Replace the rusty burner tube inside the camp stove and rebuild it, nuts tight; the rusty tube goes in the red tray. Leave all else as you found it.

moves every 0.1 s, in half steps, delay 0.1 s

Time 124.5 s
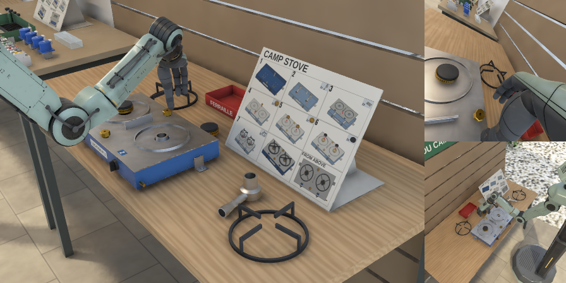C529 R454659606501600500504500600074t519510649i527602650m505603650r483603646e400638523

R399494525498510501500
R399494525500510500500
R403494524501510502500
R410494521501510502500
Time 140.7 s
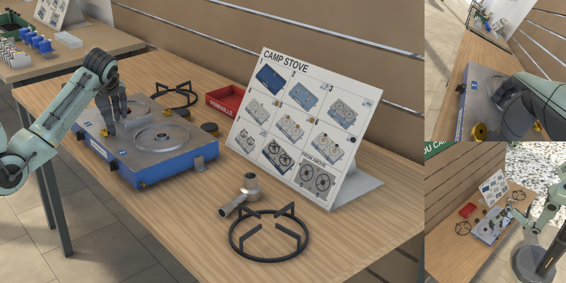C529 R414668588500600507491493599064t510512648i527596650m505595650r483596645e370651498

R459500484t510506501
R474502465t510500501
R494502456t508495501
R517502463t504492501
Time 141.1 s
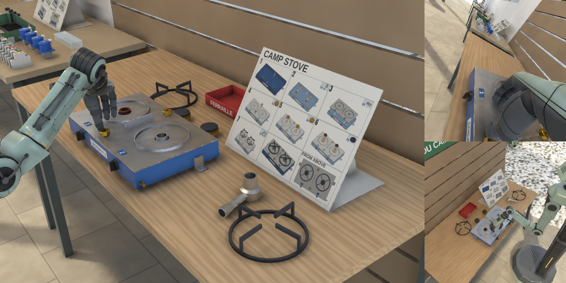C529 R407667584500600507491493599051t521526648i527596650m505595650r483596645e365652493

R534504476t500491501
R539502498t496492501
R538500519t492493500
R526502534t490500500
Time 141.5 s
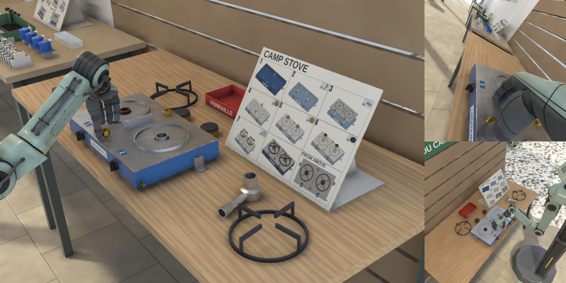C529 R413667580499600507491493599067t527510649i527596650m505595650r483596645e368652495

R509502541t491508500
R485500539t498511500
R466498532t503510500
R461500509t506507500
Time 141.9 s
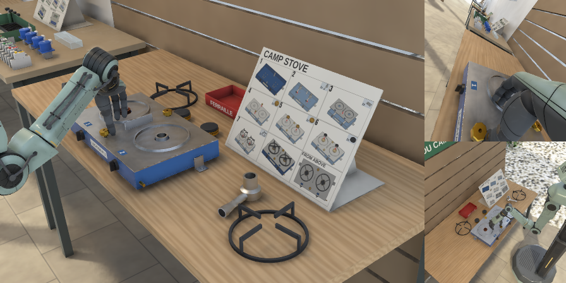C529 R414667588499600506491494599062t513515648i527596650m505595650r483596645e370651498

R461500483t505503500
R474502465t504500500
R491502454t503498500
R515500463t501497500
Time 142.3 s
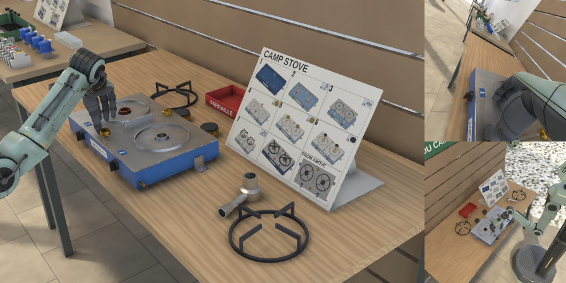C529 R407668584500600507491493599056t520521648i527596650m505596650r483596645e364652492

R535500478t500497500
R533502491t498497500
Rt496499500
Rt497501500
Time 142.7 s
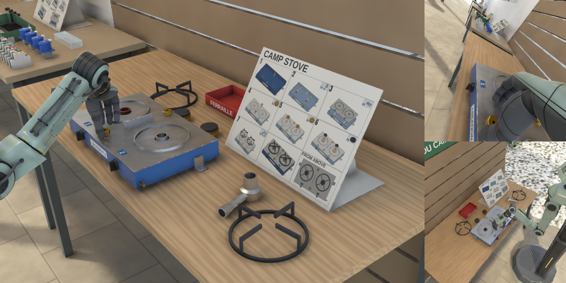C529 R412668579499600507491493599062t521515648i527596650m505596650r483596645e365652492

Rt497502500
Rt498503500
Rt498504500
Rt499505500
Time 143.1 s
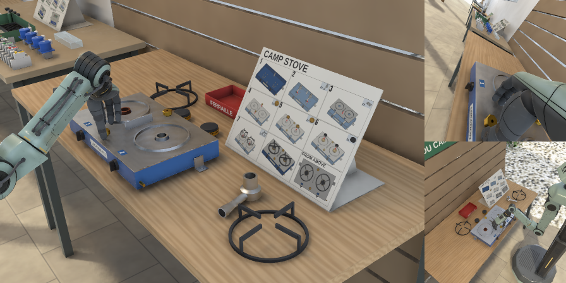C529 R412668579499600507491493599063t519514649i527596650m505596650r483596645e366652493

hold
Rt500506500
R504500505
R514500516t500506500
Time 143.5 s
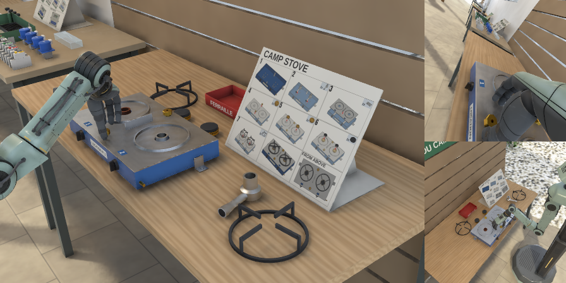C529 R413668579499600507491493599063t518514649i527596650m505596650r483596645e366652493

R522500529t500507500
R514500537t501510500
R499500540t503512500
R478500537t506509500
